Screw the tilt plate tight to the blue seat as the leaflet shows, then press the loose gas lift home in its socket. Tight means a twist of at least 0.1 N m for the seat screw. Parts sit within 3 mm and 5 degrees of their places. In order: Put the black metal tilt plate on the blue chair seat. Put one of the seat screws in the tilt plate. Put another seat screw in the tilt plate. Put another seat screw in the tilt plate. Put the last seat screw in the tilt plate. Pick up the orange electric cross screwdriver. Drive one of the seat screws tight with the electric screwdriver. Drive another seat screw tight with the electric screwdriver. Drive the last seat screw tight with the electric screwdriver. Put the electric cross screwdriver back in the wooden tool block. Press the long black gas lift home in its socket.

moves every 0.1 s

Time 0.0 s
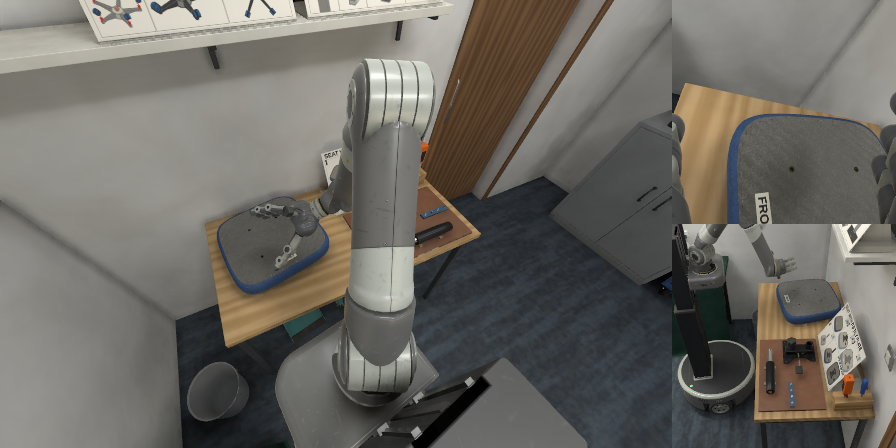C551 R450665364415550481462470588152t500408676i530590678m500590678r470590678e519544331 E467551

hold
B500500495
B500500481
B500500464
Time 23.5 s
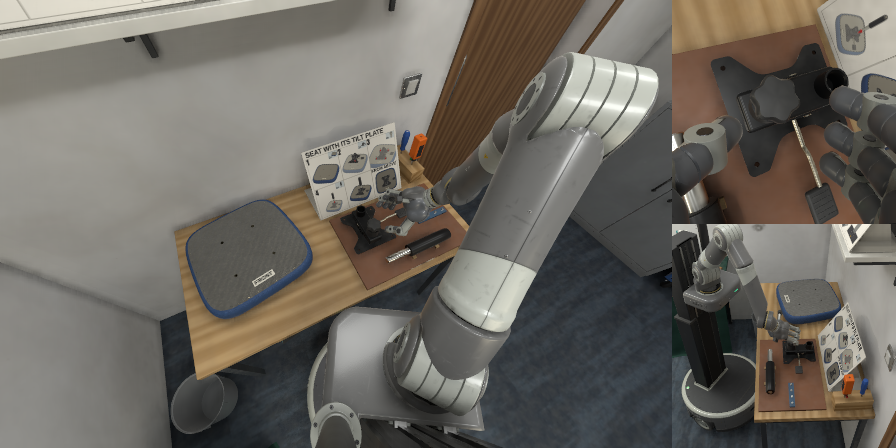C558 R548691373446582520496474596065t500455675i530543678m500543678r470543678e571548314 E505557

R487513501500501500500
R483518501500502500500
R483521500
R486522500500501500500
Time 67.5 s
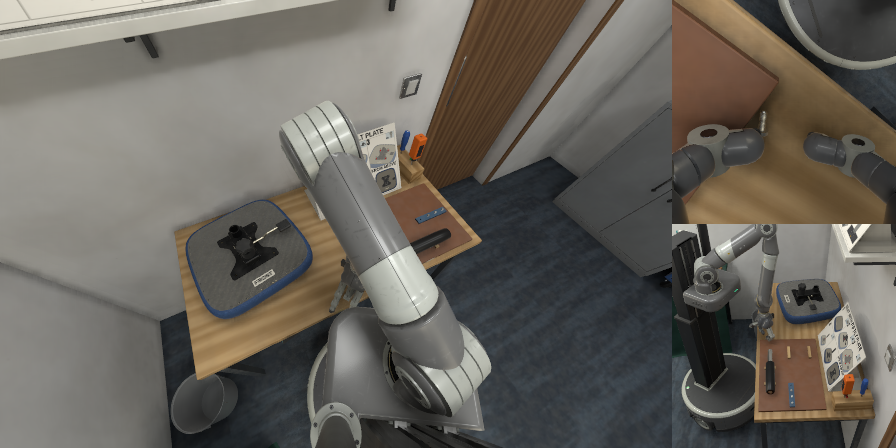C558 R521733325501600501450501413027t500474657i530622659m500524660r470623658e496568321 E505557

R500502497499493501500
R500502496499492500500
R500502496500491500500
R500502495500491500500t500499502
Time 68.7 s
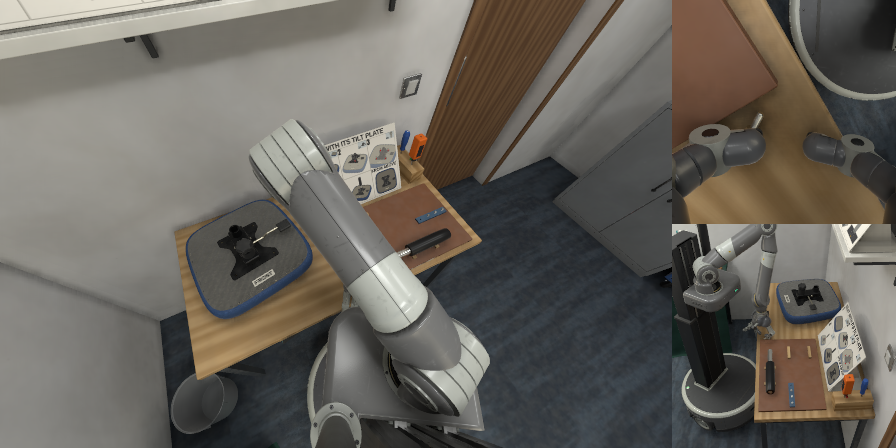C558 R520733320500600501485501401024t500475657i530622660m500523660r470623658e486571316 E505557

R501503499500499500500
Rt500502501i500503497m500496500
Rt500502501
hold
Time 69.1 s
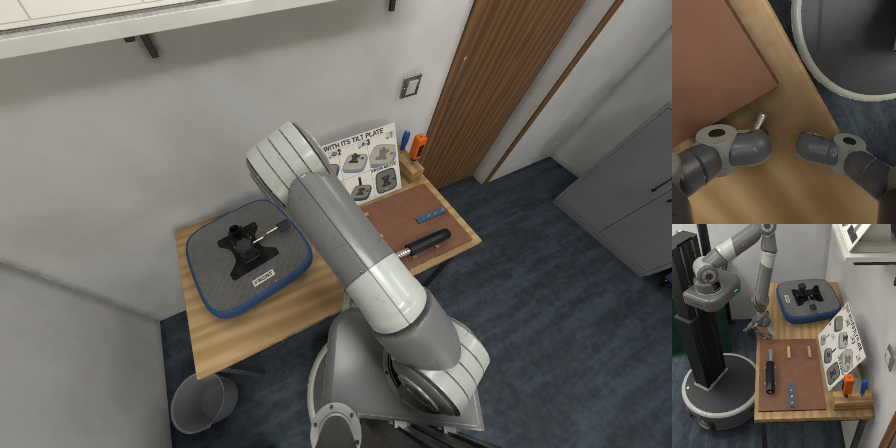C558 R520733321500600501485501401016t500479656i530621660m500518660r470623658e485572315 E505557

Rt500498501r500501499
Rt500499501i500501499m500496499r500498501
Ri500498502r500495504
Rt500500501i500496503m500496499r500495504
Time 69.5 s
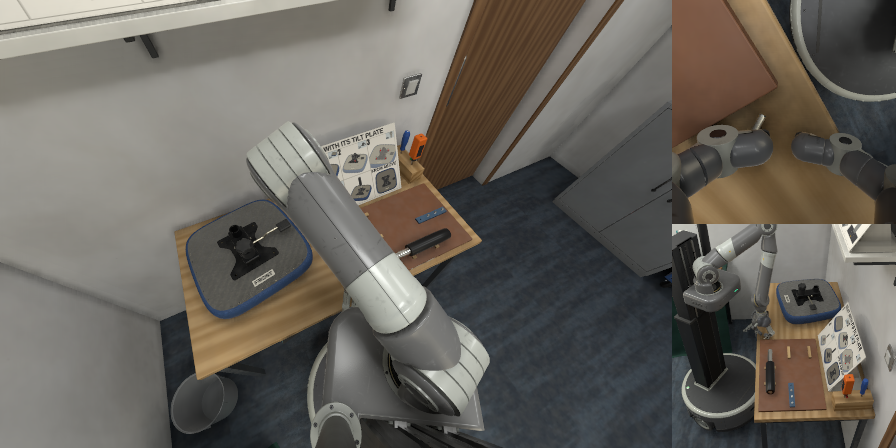C558 R521733320500600501485501401012t500480656i530619662m500515659r470617664e485572315 E505557

Rt500501502i500505496m500502501r500508493
Ri500507494
Rt500500503r500510491
Rr500503497
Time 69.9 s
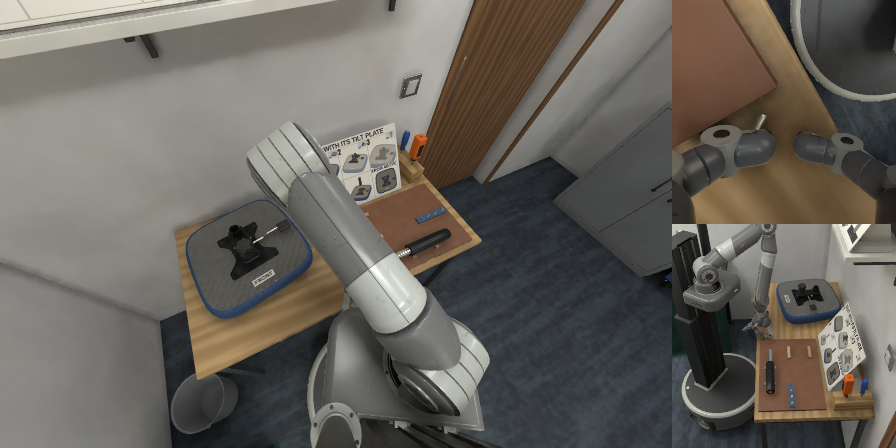C558 R521733320500600501485501401011t500482657i530624657m500517660r470624658e485572315 E505557

Rt500498503r500501499
Rt500497503r500503497
R500501500
R501500500t500496503r500503497
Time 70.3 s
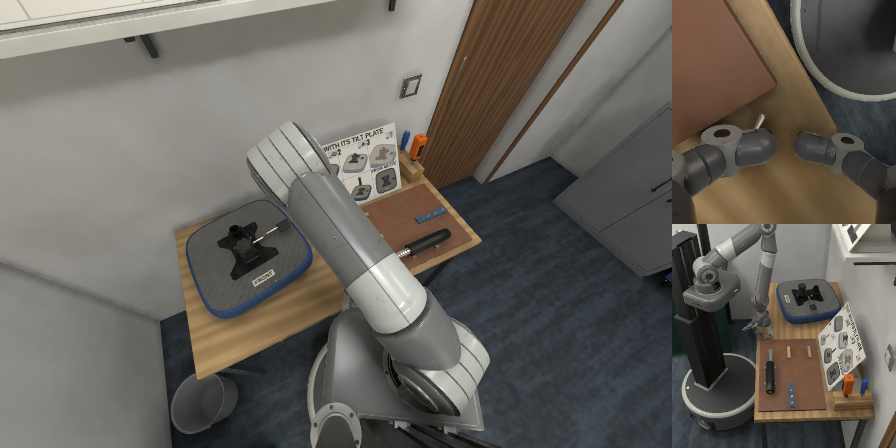C558 R520733320500600501485501401012t500482658i530625657m500517660r470623659e485571315 E505557

R501499500r500503497
R501499500
R500498499t500497502
R500496500t500491502m500506500
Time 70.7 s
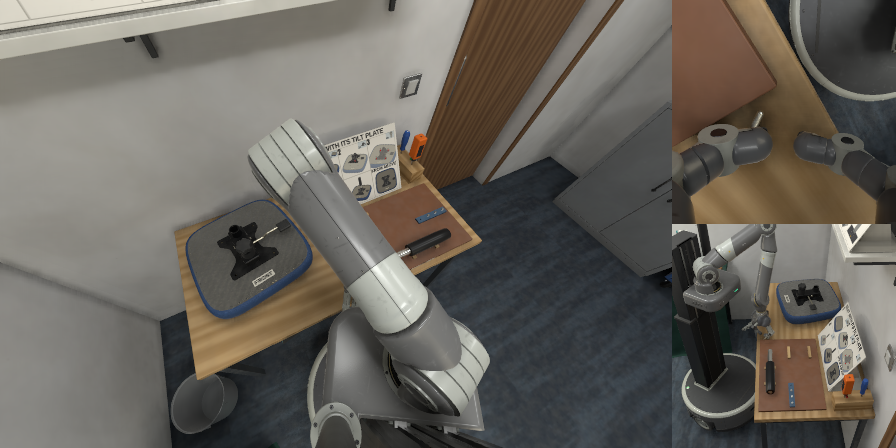C558 R521732320500600501485501401015t500479660i530625657m500517660r470622659e486570315 E505557

R500494500499501500500t500493499
R500495501499504500500t500496498
R500496503500509500500t500500498
R500498505500513500500m500501500
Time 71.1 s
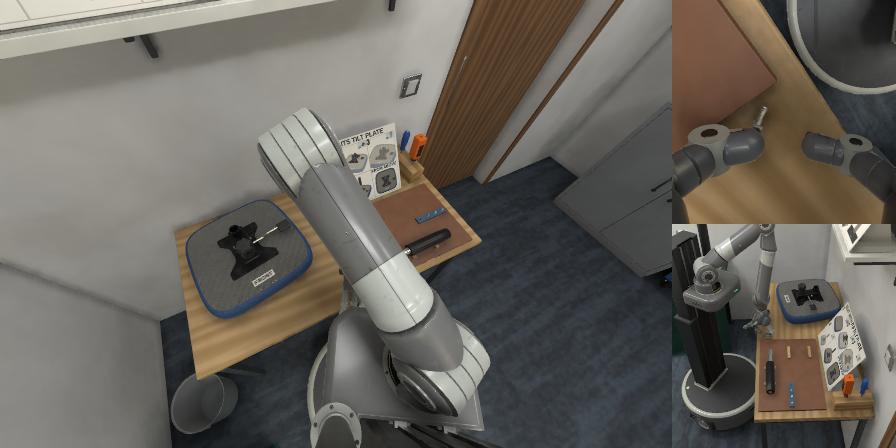C558 R520730321500600500476500403026t500474658i530625657m500523660r470622659e490567315 E505557

R500500505500515500500
R500500506500516501500
R500500505500516501500
R500500505500514500500
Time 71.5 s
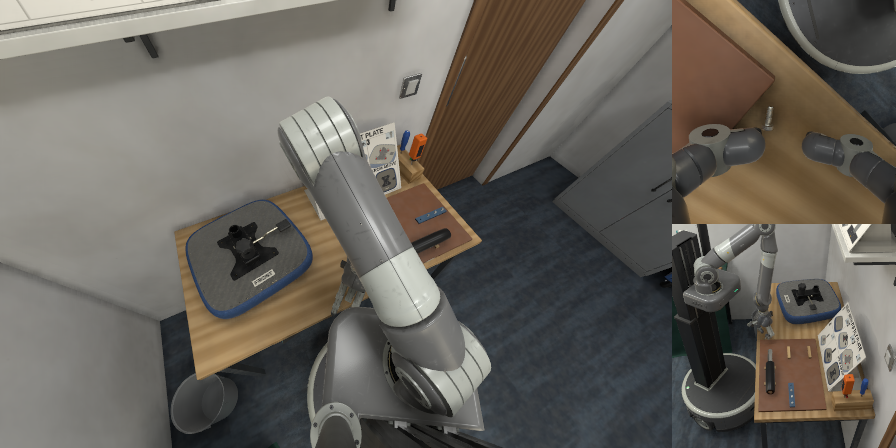C558 R520730323500600500453500412026t500474658i530625657m500523660r470622659e496565319 E505557

R501500504500510500500
R500500502500506500500
hold
hold
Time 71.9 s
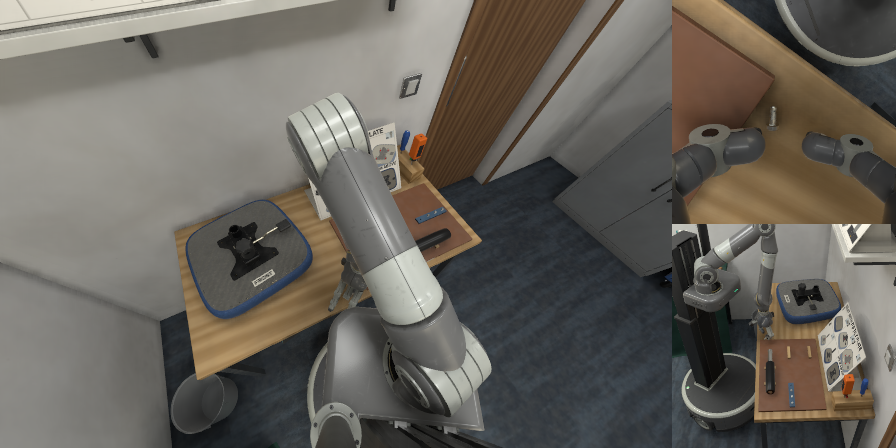C558 R521730324500600500446501416026t500474658i530625657m500523660r470622659e499564321 E505557

R500502500500499500500
R501505499500498500500
R501507499499497500500
R501507499
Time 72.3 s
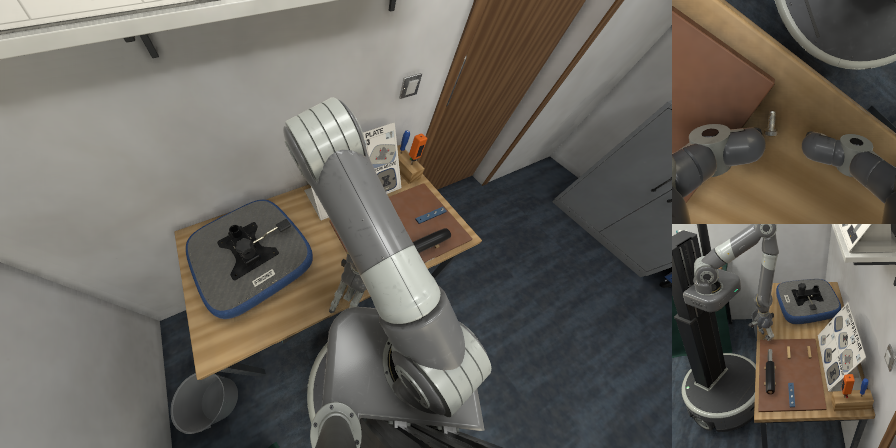C558 R521732324500600500449500414026t500474658i530625657m500523660r470622659e498566321 E505557

R500505499500499500500
R499503498500498500500
R499503497500498500500
R500503498500498500500
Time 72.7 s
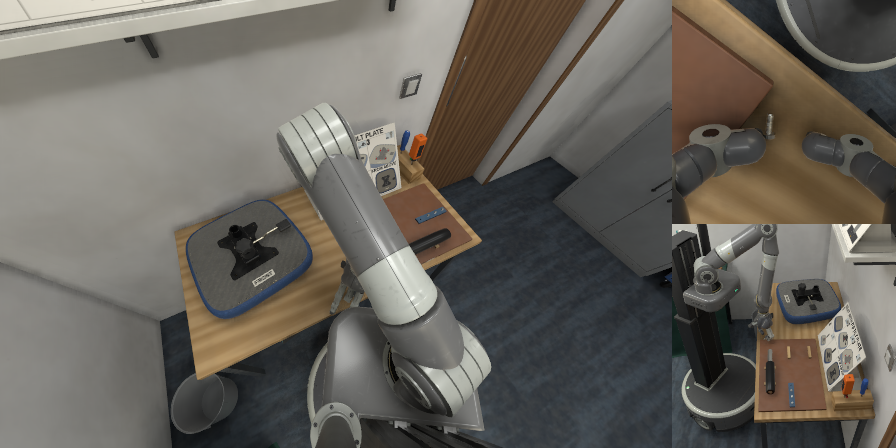C558 R521733323501600500451501413025t500475657i530625657m500523660r470622659e495568321 E505557

R499503497500497501500
R499503497499496501500t500499501
R500503497499495500500
R500503497499494500500
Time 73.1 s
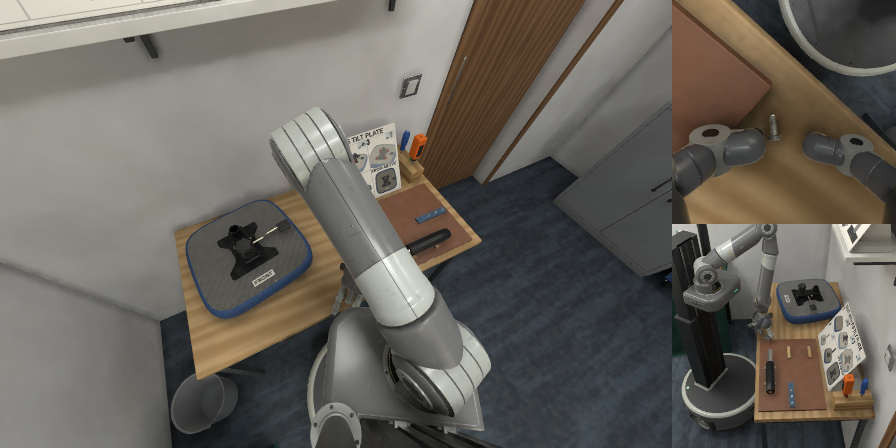C558 R520733323501600501457501410025t500475657i530625657m500523660r470622659e492569320 E505557

R499503496499493500500
R499502495499492501500
R500502495499491501500t500499501
R500502496499491500500
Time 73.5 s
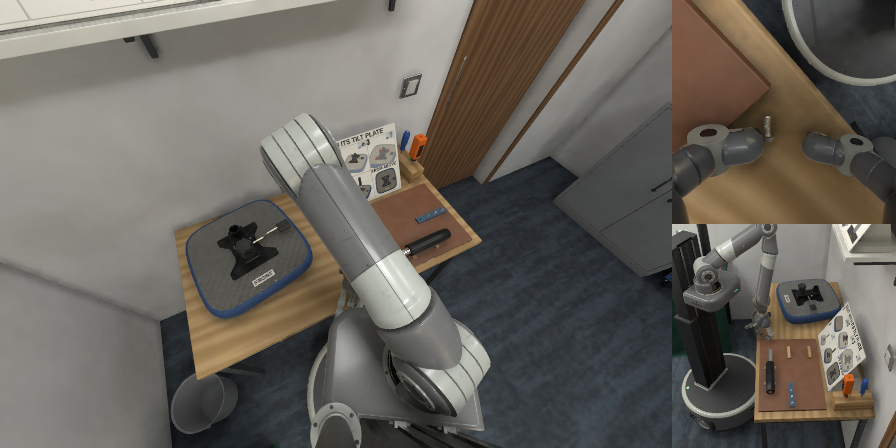C558 R520733321500600500468501405027t500473658i530625657m500523660r470622659e489570318 E505557

R499502496499490500500
R499502496499491500500t500501501
R500501497500493500500
R500500497500495501500t500501500
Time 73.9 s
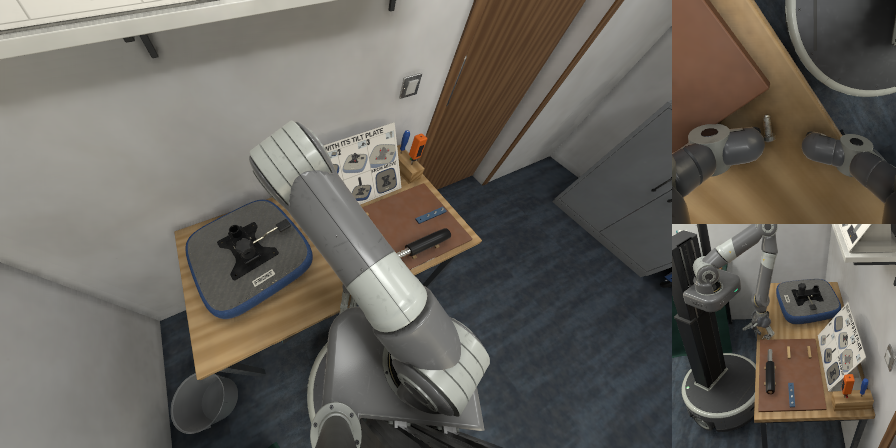C558 R520734319500600500480500402026t500474659i530625657m500523660r470622659e485572316 E505557

hold
R501500500500499500500
Rt500505499m500496500r500502498
Rm500495500
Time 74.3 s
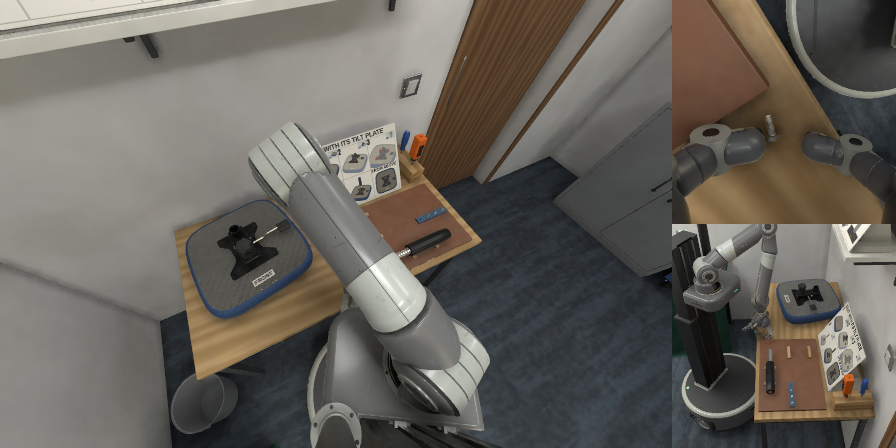C558 R520734319500600500482500402023t500476658i530625657m500522660r470622660e485572316 E505557

Rt500505499
Rt500500499i500499500m500498499
Rt500501499i500496503m500497498r500499500
Rt500498500i500500499m500499500r500503497
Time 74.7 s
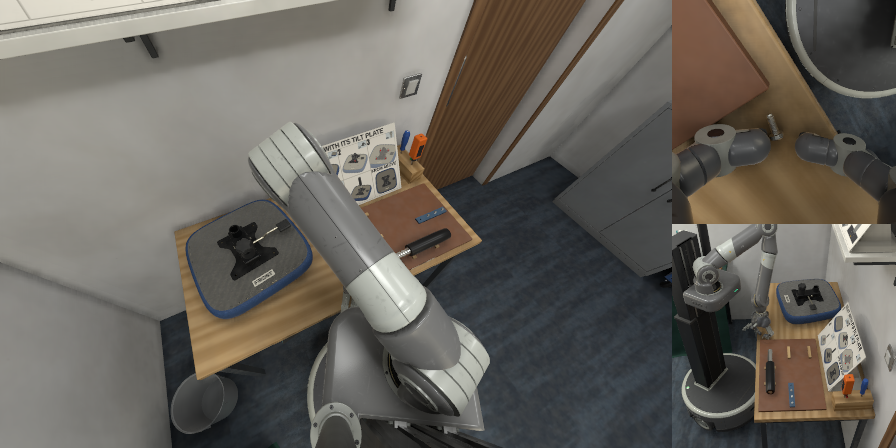C558 R520734319500600500482500402016t500478657i530622659m500518659r470619662e485572316 E505557

Rt500501499i500498502m500497499r500502498
Rt500502500i500503498m500501501r500506494
Rt500502500i500500501m500498500r500505496
Ri500502499m500501501r500506495
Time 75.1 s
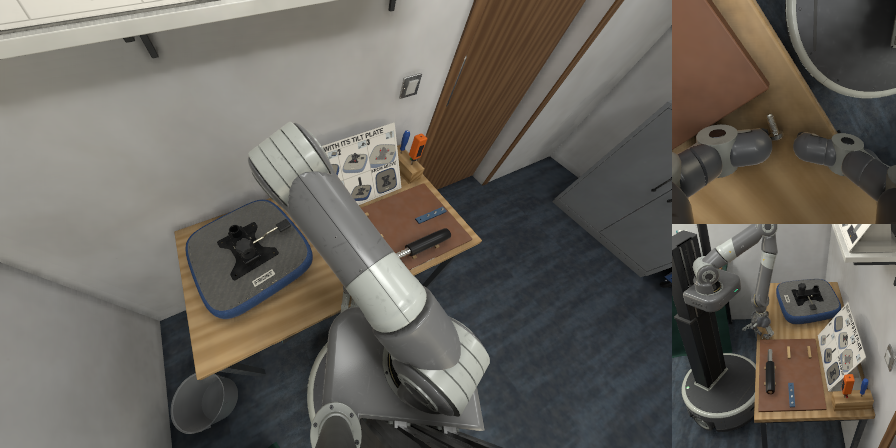C558 R520734319500600500482500402014t500479657i530624658m500517659r470620661e485572316 E505557

hold
hold
hold
R500500501
R500498502
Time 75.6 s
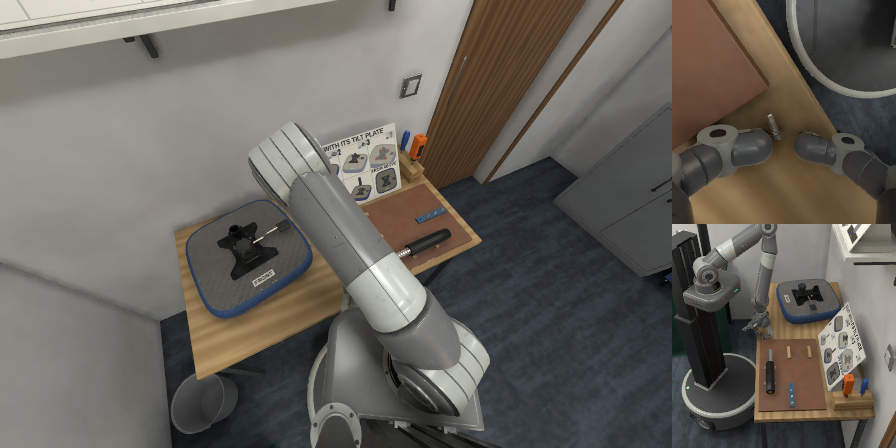C558 R520734319500600500482500402015t500479657i530624658m500517660r470625657e485572316 E505557

R501496502t500498500m500503500
R501493501500500499500
R500491500500499497500
R499493500499495493500
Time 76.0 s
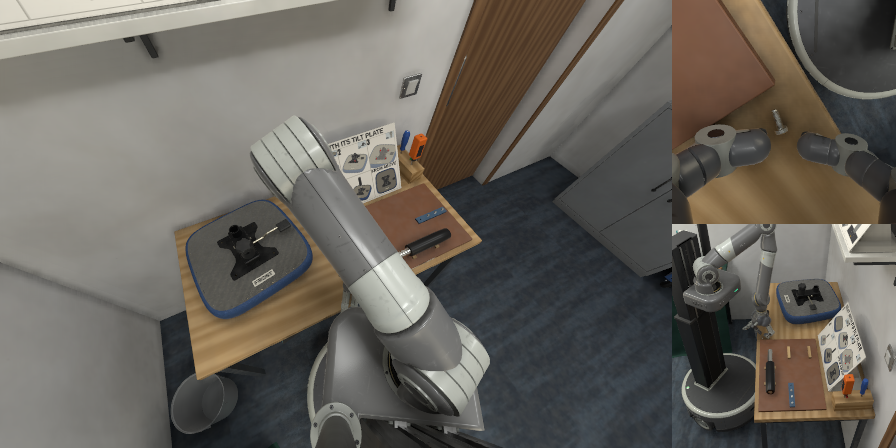C558 R520731320502600500482501402019t500478657i530624658m500520660r470625657e487569314 E505557

R500497499499492489500
R499499500499490487500
R499499500499490486500
R499499500499490485500
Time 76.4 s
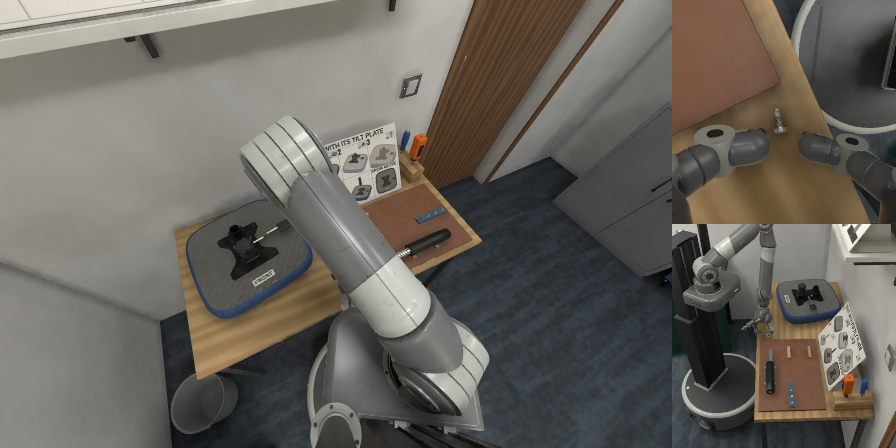C558 R521730320520598500497501400019t500478657i530624658m500520660r470625657e485566311 E505557

R499500501500489485500
R499500501500489485500
R499500499499490485500
R500500499499490485500
